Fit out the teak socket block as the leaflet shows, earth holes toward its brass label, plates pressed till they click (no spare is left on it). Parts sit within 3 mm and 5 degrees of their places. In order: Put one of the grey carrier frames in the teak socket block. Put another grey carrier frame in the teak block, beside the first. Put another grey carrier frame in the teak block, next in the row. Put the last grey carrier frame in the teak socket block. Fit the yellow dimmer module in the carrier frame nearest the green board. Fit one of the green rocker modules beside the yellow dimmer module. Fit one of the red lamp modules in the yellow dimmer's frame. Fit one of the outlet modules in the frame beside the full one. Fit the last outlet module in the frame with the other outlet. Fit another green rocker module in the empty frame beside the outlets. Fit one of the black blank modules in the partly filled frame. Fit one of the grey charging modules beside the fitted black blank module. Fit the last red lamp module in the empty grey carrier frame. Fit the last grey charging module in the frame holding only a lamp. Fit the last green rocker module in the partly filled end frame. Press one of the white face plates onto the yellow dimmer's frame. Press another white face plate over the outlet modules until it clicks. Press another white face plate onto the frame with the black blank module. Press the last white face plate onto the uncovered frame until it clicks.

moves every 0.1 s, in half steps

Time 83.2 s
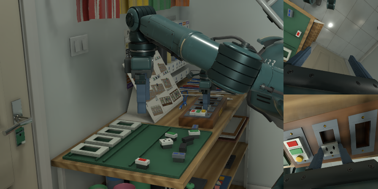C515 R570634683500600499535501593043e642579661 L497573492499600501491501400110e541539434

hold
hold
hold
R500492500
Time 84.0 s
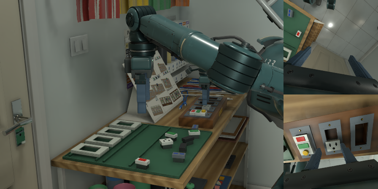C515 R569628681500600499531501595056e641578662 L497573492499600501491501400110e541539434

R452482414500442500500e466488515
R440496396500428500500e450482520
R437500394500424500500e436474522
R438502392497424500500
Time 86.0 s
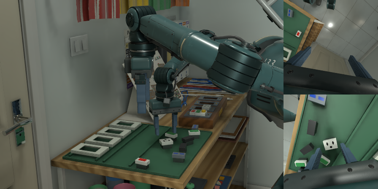C515 R517630595500600500403500476056e562555650 L497573492499600501491500400110e541539434

hold
R502512501
R502524501500502500500
R502532501
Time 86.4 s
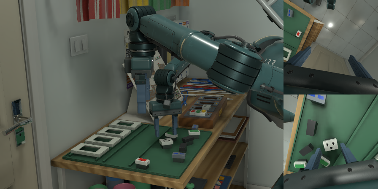C515 R517633595500600500403500477056e562556651 L497573492499600501491501400110e541539434

R500532500
R500526500
R500516500
R500508500
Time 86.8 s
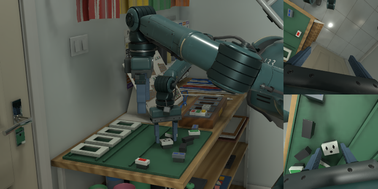C515 R517639595500600500403500477056e561558650 L497573492499600501491501400110e541539434

hold
hold
hold
R501500498500500500460
R500500500500500500460
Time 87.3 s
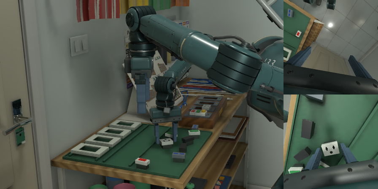C515 R517639595500600500403500477053e560559650 L497573492499600501491501400110e541539434

R500500500500500500460
R500500500500500500460
R502500501500500500490
R500500500500500500490
R500492500500500500490
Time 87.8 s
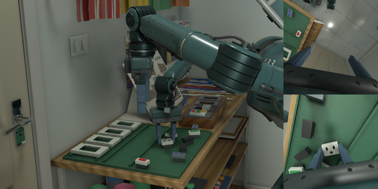C515 R517639595500600500403500477043e561559650 L497573492499600501491501400110e541539434

R500476500
R499452502
R500428503
R509424522501514498500
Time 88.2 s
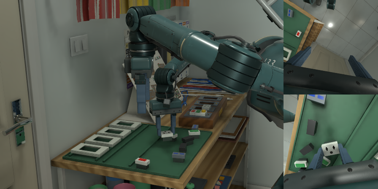C515 R517629595500600500403500477043e563555651 L497573492499600501491501400110e541539434

R526442556501538498500e559480538
R541464585500558500500e586490552
R549486601500570500500
R552498608501576498500
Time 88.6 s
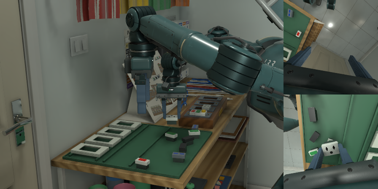C515 R525620612499600500401499516043e580553661 L498574492499600501491501400110e541539434

R552500611501576498500
R552500611501576498500
R551500613501576498500
R551500613503574500500
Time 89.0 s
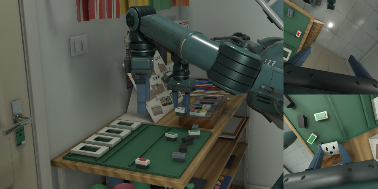C515 R536620633500600499422500563043e605562668 L497573492499600501491501400110e541539434

R553500614503576500500
R551500613501576498500
R551500613501576498500
R551500615502576497500e561532488
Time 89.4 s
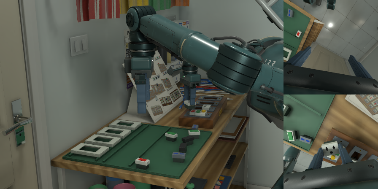C515 R549620660499600499476501597043e624571667 L497573492499600501491501400110e541539434

R553500614504574498500
R547502602503568500500
R538504586501560498500
R525516561501542498500
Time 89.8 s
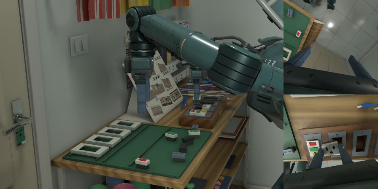C515 R560621682500600499528501596043e632575665 L497573492499600501491501400110e541539434

R513534530503518500500e508510496
R504538511
R500528503
R500516500
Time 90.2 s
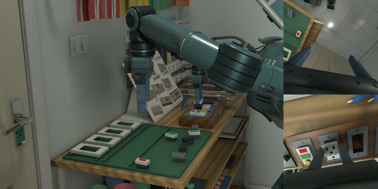C515 R562628686500600500536500593043e633576665 L497573492499600501491501400110e541539434

R500506500
hold
hold
R501502498
R502504497499500502500
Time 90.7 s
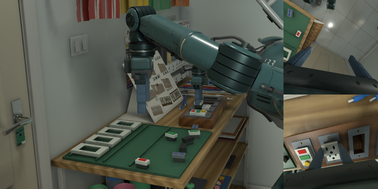C515 R562629686500600500536500593043e633576665 L497573492499600501491501400110e541539434

R504508498
R503510500
R500510500
R498508499
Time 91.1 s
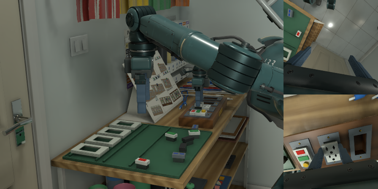C515 R562631686500600500536500593043e634576664 L497573492499600501491501400110e541539434

R500508500
R500510500
R500510500
R500510500
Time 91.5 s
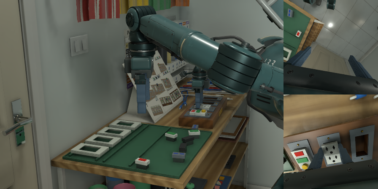C515 R562633686499600500536500593043e634576664 L497573492499600501491501400110e541539434

R500508500
hold
hold
R501502498500500500513
hold
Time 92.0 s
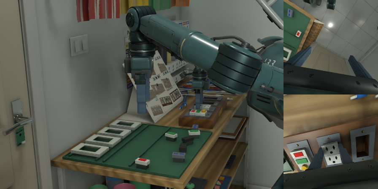C515 R562634686499600500536500593043e634576664 L497573492499600501491501400110e541539434

R502502501
hold
R500492500
R500476500
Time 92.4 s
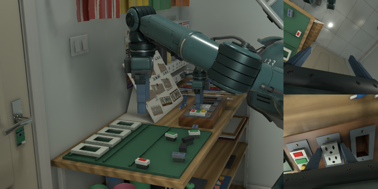C515 R562633686499600500536500593056e635576664 L497573492499600501491501400110e541539434

R496462492500496500500
R488452476500490500500
R473458450500476500500e484498505
R458480419500460500500e471494509
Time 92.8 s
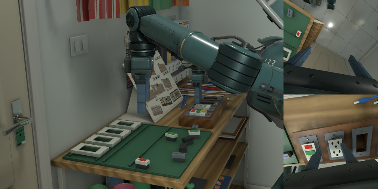C515 R559624680499600500527500596056e633575665 L497573492499600501491501400110e541539434

R448496399500452500500e460480513
R447502394500450500500e452472514
R448502392498450499500e438470514
R447500394498448499500
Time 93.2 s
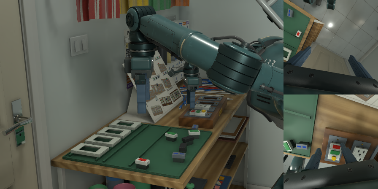C515 R547624657500600501489499599056e622570668 L497573492499600501491500400110e541539434

R447500394498448499500
R447500394498450499500
R447500394497450500500
R447500394499448502500e396456483
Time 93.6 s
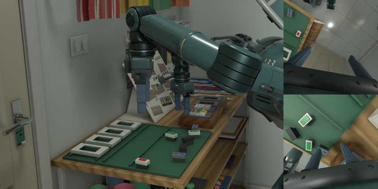C515 R537624637501600501456500590056e601561668 L497573492499600501491500400110e541539434

R449502400499450502500e397458474
R454504411497456500500
R466514432497466500500
R478526456499480502500
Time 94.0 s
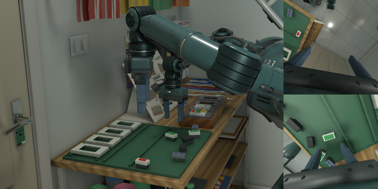C515 R525625615501600500426500567056e581555662 L497573492499600501491500400110e541539434

R488530479500490500500
R496524492
R498514499
hold
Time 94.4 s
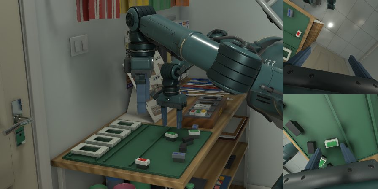C515 R524630612501600500423501563056e577556660 L497573492499600501491501400110e541539434

hold
hold
R497512500499502502500
R496526502
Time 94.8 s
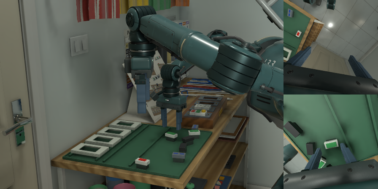C515 R523632612500600500423500564056e577556660 L497573492499600501491501400110e541539434

R496532502
R497532500
R499526502
R500518500
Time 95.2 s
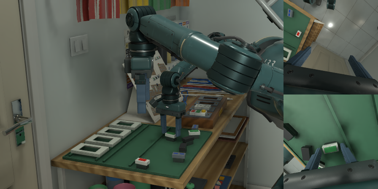C515 R523638612500600500423500564056e575558660 L497573492499600501491501400110e541539434

R500508500
hold
hold
R500500500499500502460
R500500500499500502460
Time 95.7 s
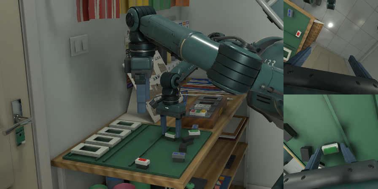C515 R523639612500600499423500564054e575559660 L497573492499600501491501400110e541539434

R500500500500500500460
R500500500500500500460
R500500500500500500490
R500500500500500500490
